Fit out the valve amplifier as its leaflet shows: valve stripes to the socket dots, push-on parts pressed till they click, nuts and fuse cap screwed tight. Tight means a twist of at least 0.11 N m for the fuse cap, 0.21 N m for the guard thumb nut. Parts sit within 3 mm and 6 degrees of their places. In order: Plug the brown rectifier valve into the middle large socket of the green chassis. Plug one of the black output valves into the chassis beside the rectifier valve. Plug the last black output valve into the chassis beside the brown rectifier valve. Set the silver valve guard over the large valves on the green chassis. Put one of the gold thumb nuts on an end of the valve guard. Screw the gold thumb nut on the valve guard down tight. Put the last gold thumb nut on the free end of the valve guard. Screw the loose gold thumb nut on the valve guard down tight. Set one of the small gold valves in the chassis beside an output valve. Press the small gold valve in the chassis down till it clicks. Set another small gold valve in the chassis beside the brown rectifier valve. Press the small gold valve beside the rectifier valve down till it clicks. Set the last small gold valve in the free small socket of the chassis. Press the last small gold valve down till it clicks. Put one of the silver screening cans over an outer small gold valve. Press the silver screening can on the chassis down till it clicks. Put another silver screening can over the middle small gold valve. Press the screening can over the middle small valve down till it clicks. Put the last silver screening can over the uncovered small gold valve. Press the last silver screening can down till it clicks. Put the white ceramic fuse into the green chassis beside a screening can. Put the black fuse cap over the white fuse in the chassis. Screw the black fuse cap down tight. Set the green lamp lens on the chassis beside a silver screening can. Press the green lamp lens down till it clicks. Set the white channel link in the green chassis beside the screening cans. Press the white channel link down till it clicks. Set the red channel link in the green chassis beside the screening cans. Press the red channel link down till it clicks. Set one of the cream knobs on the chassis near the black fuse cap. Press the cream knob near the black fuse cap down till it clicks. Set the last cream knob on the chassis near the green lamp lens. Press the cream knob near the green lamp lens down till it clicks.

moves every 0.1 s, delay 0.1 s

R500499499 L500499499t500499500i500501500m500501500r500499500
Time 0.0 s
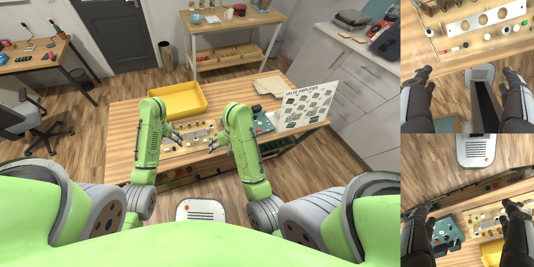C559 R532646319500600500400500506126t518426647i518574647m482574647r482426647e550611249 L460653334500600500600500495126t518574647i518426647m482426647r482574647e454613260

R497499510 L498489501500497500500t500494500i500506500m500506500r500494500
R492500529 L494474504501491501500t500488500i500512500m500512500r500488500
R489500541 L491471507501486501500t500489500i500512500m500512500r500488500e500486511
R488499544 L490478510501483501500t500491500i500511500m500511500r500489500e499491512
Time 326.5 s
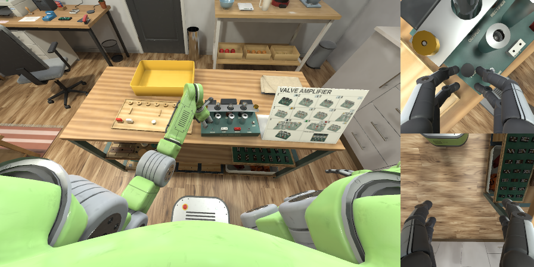C559 R652651273500600500502500600126t518426647i518574647m482574647r482426647e582614253 L508652364519597517567500426030t518523646i518477646m482478647r482522646e467606283

L502499498500483500500
L502499498500483500500
L501499498500483500500
L501499498501483500500
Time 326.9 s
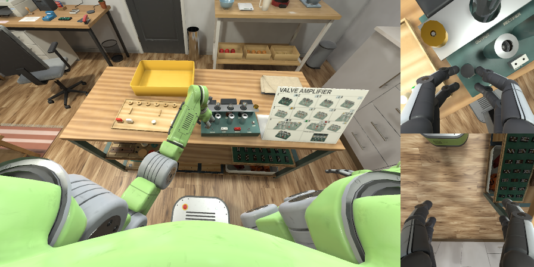C559 R652651273500600500502500600126t518426647i518574647m482574647r482426647e582614253 L509653363513597520584500445030t518523646i518477646m482477647r482523646e468607282

L502499497501483500500
L502500497501484500500
L502500497501484500500
L502500497501484500500
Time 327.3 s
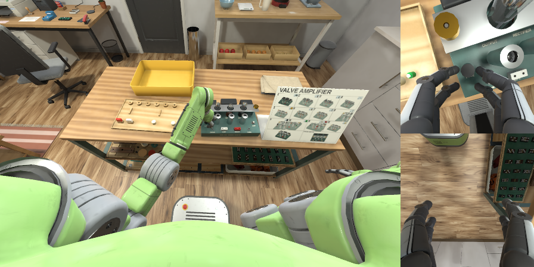C559 R652651273500600500502500600126t518426647i518574647m482574647r482426647e582614253 L510653363508597524595500468030t518523646i518477646m482477647r482523646e469608281

L501499499501490499500
hold
L499499499500500500500
hold
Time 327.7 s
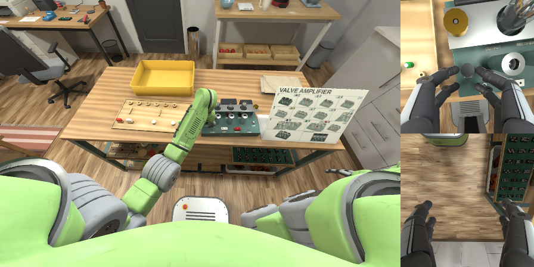C559 R652651273500600500502500600126t518426647i518574647m482574647r482426647e582614253 L511653362504597526599500483030t518523646i518477646m482477647r482523646e470609281

L499499499t500498500i500502500m500503500r500498500
Lt500496500i500504500m500505500r500495500
L499499499t500496500i500504500
Lt500496500i500504500m500505500r500495500
Lt500501500i500505500m500505500r500495500
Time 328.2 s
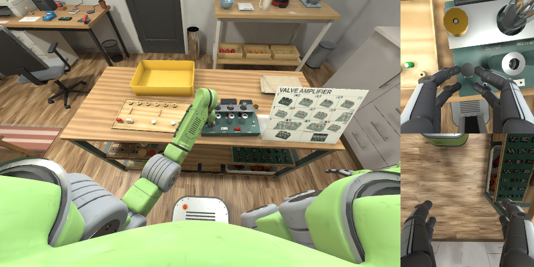C559 R652651273500600500502500600126t518426647i518574647m482574647r482426647e582614253 L511653362504597526599500483024t518520647i518480646m482481647r482519646e470609281

Lt500499500i500501500m500501500r500499500
L499499499500501500500t500487495i500518493m500517493r500484493
L498499499500507500500t500474488i500533482m500531482r500469482
L496499500500515500500t500468482i500542473m500539474r500462474
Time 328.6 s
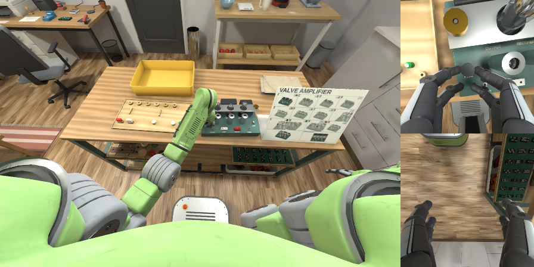C559 R652651273500600500502500600126t518426647i518574647m482574647r482426647e582614253 L511653362505597526598500481021t518519646i518482646m482491644r482510644e470609281

L496499500500518500500t500471484i500540475m500527481r500473482
L496498501500518500500t500471485i500540477m500526483r500474484
L496498501500519500500t499472486i500539478m500526484r500474485
L496498501500518500500m500525484
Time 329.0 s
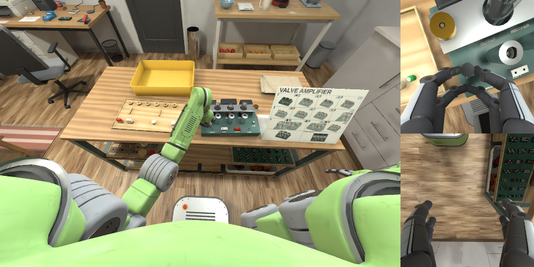C559 R652651273500600500502500600126t518426647i518574647m482574647r482426647e582614253 L510653363511597523590500457019t520517646i518482646m482496641r482505641e469608281

L497498501501512500500r500475485
L499498501t499473487i500537480m500525485r500476485
Lt500474487i500535481m500524486r500477486
Lt500475488i500534482m500523487r500478487
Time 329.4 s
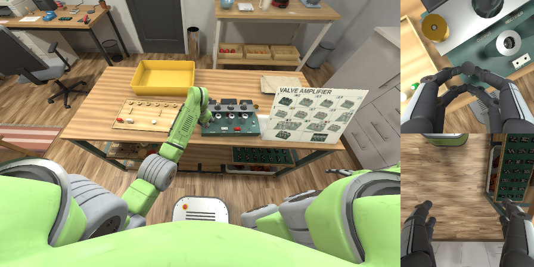C559 R652651273500600500502500600126t518426647i518574647m482574647r482426647e582614253 L509653363513597521583501445018t518517646i518484645m482495642r482505642e468608281

L501497501500502499500t500476488i500532483m500521487r500479488
L500497502500508499500t500476489i500531484m500521488r500480489
L499497503500514499500t500477489m500520488
L499497503500517499500i501530485r500481489
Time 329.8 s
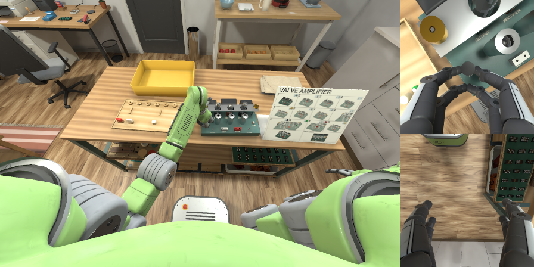C559 R652651273500600500502500600126t518426647i518574647m482574647r482426647e582614253 L508653363515597520579500439018t519518646i518484645m482495642r482505642e468608282

L499498503501517500500t499477489
L500497501501511500500i501529486m500519489
L500497500i501529486r500482490
hold
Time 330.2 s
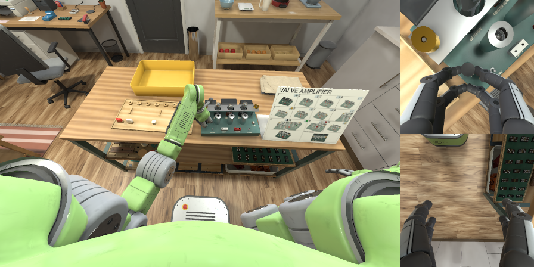C559 R652651273500600500502500600126t518426647i518574647m482574647r482426647e582614252 L508653364518597517567501425018t519517646i518483646m482495642r482505642e467607283

L501497500500501499500
hold
Lt499478490i501529486m500518490
L501496499
L501495499i501528486r500483490
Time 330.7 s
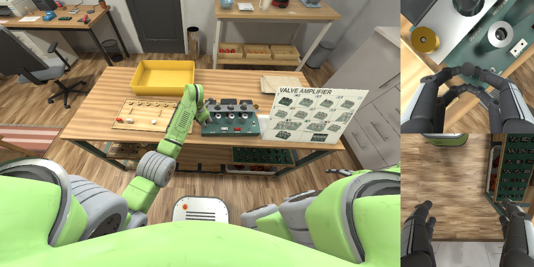C559 R652651273500600500502500600126t518426647i518574647m482574647r482426647e582614253 L508653364519597516566500425018t519517646i518483646m482495642r482505642e467606283

L501493500i501529486
Lt500479491i501528487r500483491
Li501528487m500517491
hold
Lt500480491i501527487m500516491r500485492
Lt500485494i501521491m500512494r500489494
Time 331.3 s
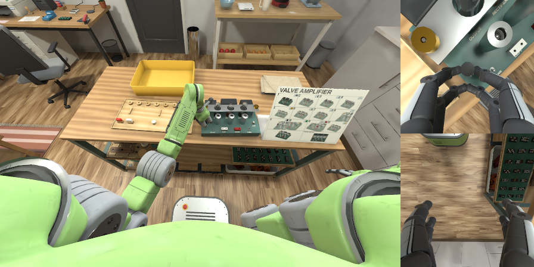C559 R652651272500600500502500600126t518426647i518574647m482574647r482426647e582614252 L508653363518597516566500425019t519517647i518483646m482495643r482505642e467606283

L500496500t500495498i500507498m500504498r500496498
L500498500t500501500i500499500m500499500r500501500
L500499500t500501500i500499500
L500499499t500501500i500499500m500498500r500501500
Lt500502500i500499500m500498500r500502500
Lt500505500i500495500m500492501r500508501
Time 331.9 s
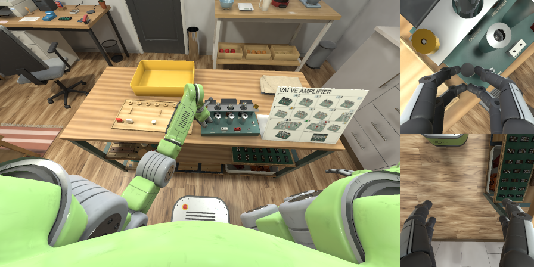C559 R652651273500600500502500600126t518426647i518574647m482574647r482426647e582614253 L508653364519597517566500425024t519520647i518480647m482492643r482507643e466606283

L499497499t500506499i500493499m500487502r500513502
L499494499t499503500m500487503r500513503
L499489499i500498500m500490503r500510503
L499484499m500494502r500506502
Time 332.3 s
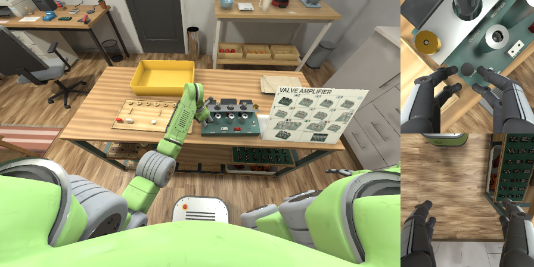C559 R652651273500600500502500600126t518426647i518574647m482574647r482426647e582614253 L508651364519597517566500425035t519525647i518474646m482480645r482519645e466606283

L499480499m500496501r500504501
L499478499500499500500i500501500
L496476499499493499500
L492476498497487498500
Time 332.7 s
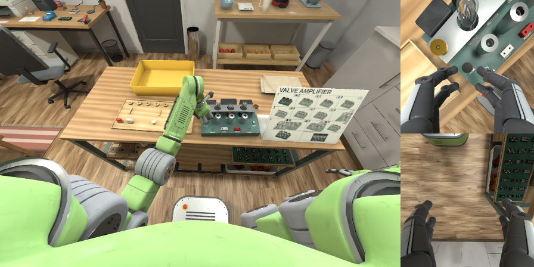C559 R652651273500600500502500600126t518426647i518574647m482574647r482426647e582614253 L508642364519597517567500426034t518525647i518475647m482476647r482524646e467603284

L490481498496484497500e498497503
L489488497496483497500e498502502
Re501500500 L489492498496482497500e498506503
L490492498496482497500
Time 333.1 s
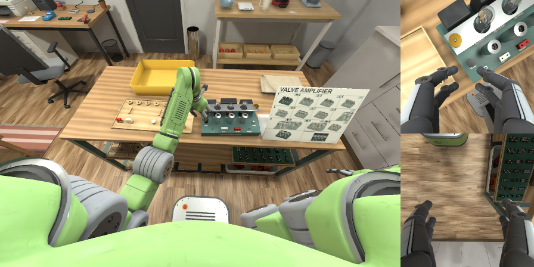C559 R652649273500600500502500600126t518426647i518574647m482574647r482426647e582613253 L504634363519597517583493445034t518525647i518475646m482475647r482524646e466600285

L490494498496483497500
L489495498496483497500
L489496497496482497500
L490497497496482497500
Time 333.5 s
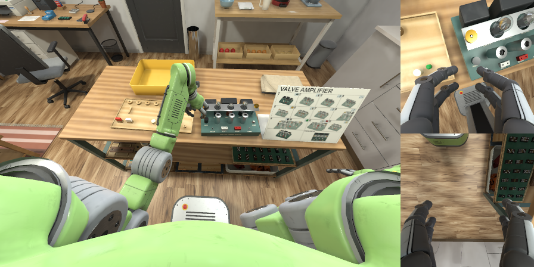C559 R652649273500600500502500600126t518426647i518574647m482574647r482426647e582612253 L500631363519597516594486469034t518525647i518475646m482475647r482524646e465601285

L490498497496483497500
L489498498496483497500
L489498498496482497500
L489498498497482497500
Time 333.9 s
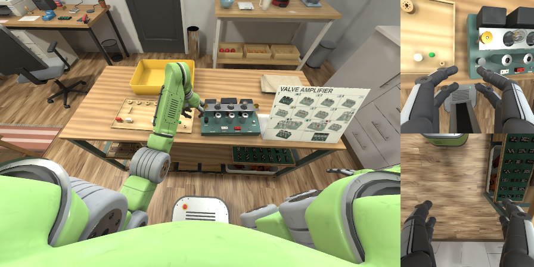C559 R652649273500600500502500600126t518426647i518574647m482574647r482426647e582612253 L496631362520597515598481496034t518525647i518475646m482475647r482524646e463602285

L489499497497483497500
L489500497496483497500
L490500497496482497500
L490499498496482497500
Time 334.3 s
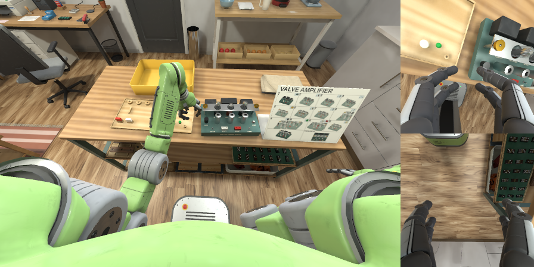C559 R652649273500600500502500600126t518426647i518574647m482574647r482426647e582612253 L491631361520597516594477523034t518525647i518475646m482475647r482524646e461603284

L490499498496483497500
L489500498496483497500
L489500497496483497500
L489499497496482497500
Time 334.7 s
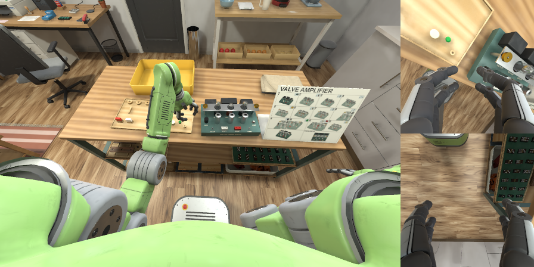C559 R652649273500600500502500600126t518426647i518574647m482574647r482426647e582612253 L487631361520597515584475549034t518525647i518475646m482475647r482524646e460604284

L490499497496482498500
L490500498496483498500
L489500498496483497500
L489499498496482497500
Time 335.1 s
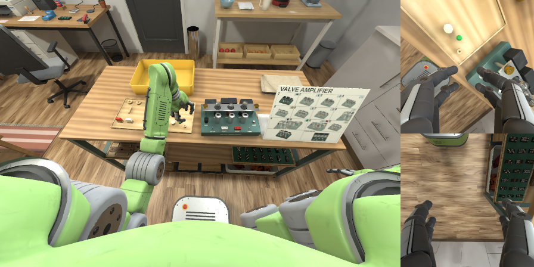C559 R652649273500600500502500600126t518426647i518574647m482574647r482426647e582612253 L483631360520597515567476570034t518525647i518475646m482475647r482524646e459605284

L489499497496482497500
L490500497496483497500
L490500498496483498500
L490499498496484498500
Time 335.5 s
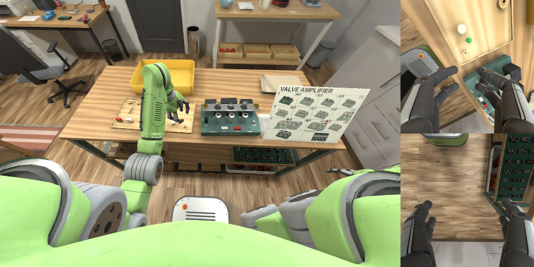C559 R652649273500600500502500600126t518426647i518574647m482574647r482426647e582612253 L479631359520597514545478587034t518525647i518475646m482475647r482524646e457606283

L493499498498490498500
hold
hold
hold
B500497500
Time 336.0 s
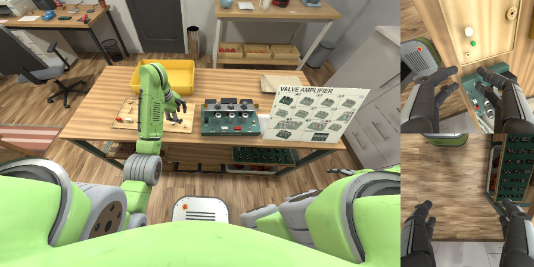C559 R652649273500600500502500600126t518426647i518574647m482574647r482426647e582612253 L477630359521597514533480592034t518525647i518475646m482475647r482524646e456607283

B500489500
B500477500
B500465500
B500456500
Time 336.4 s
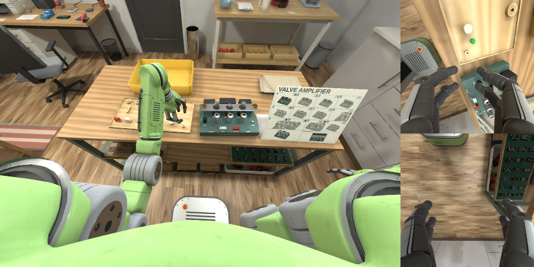C559 R653648272501600500502500600126t518426647i518574647m482574647r482426647e584612252 L478631359521597514533479592034t518525647i518475646m482475647r482524646e459607283

B500449500
B500445500
B500444500
B500447500
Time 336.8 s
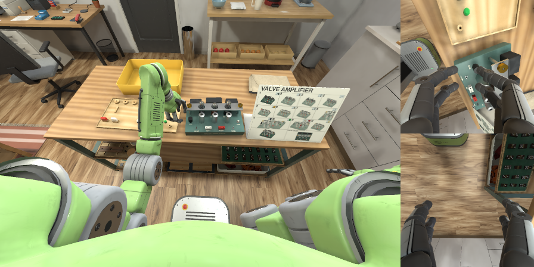C559 R652649273500600500502500600126t518426647i518574647m482574647r482426647e582612253 L477630359521597514533480592034t518525647i518475646m482475647r482524646e456607283

B500452500
B500459500
B500469500
B500481499
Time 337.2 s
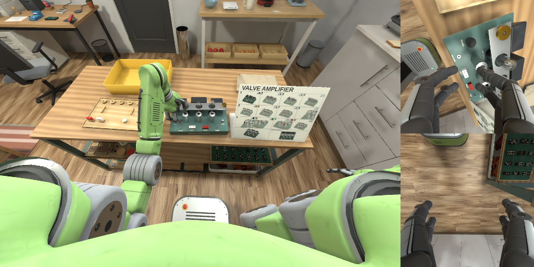C559 R651649273500600500502500600126t518426647i518574647m482574647r482426647e581612253 L476630359520597514533480592034t518525647i518475646m482475647r482524646e455607283

hold
hold
hold
hold
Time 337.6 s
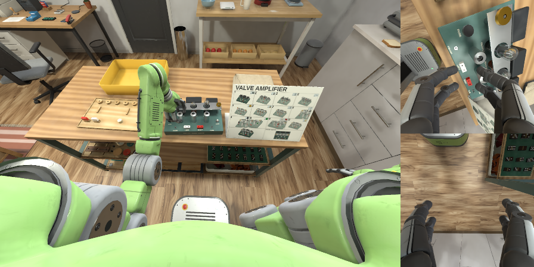C559 R651649273500600500502500600126t518426647i518574647m482574647r482426647e580612253 L476630359520597514533480592034t518525647i518475646m482475647r482524646e455607283

hold
hold
hold
hold
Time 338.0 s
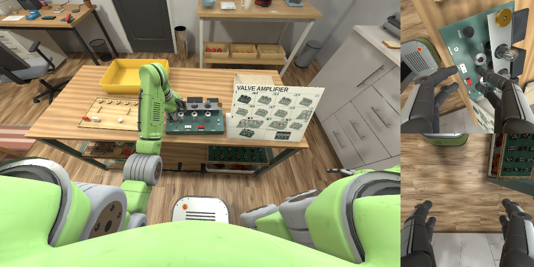C559 R652649273500600500502500600126t518426647i518574647m482574647r482426647e582612253 L477630359520597514533480592034t518525647i518475646m482475647r482524646e456607283

hold
L495500500498493499500
L492499502497485498500e498497502
L490499503496482497500e497497502
